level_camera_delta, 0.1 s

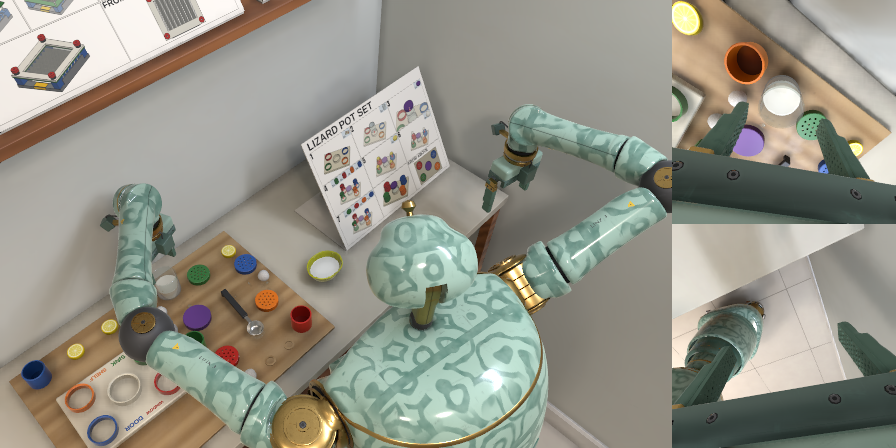R 392 1014 938, 0 100 -1, 81 1 58, 110. L -392 1092 795, 0 100 0, 38 0 93, 74. Base. Camera 1199, 0 77 64, 100 0 0

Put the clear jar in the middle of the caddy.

R500500500 L501511498
